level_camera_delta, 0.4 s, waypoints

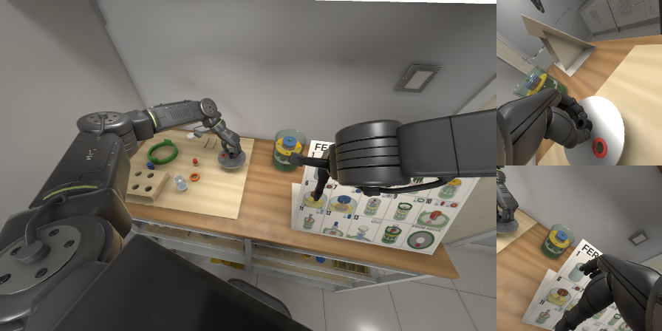R 169 317 228, 0 100 0, 41 0 91, 81, tips 13 -10 103, 18 89 104, 3 90 105, -11 90 102, -24 88 86. L -69 497 486, 0 100 0, -93 0 36, 14, tips 12 -25 104, 21 -52 105, 5 -52 104, -8 -34 48, -18 -35 43. Base. Head 24 49. Camera 1423, 0 76 65, 100 0 0

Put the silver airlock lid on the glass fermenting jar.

R501500499500500500500 L548417502500461500486t504480493i497512496m499508497r500500500l501501501 B500500500
